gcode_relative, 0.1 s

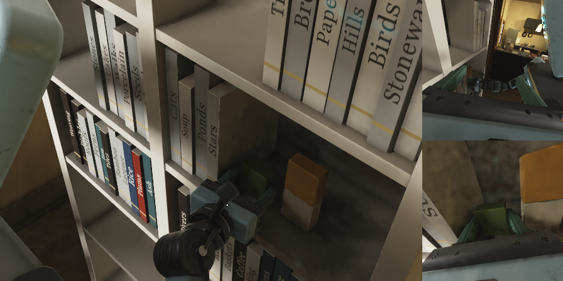R 568 -52 41, 98 17 -8, 17 -98 0, 61. L 328 203 362, 23 -97 -12, -97 -22 -7, 110. Camera 77 -428 693, 52 52 -68, 71 -70 1

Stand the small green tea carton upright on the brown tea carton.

T1 G91 G1 X-7.8 Y-2.9 Z5.9 A0.0 B0.0 C-0.5 S52.0
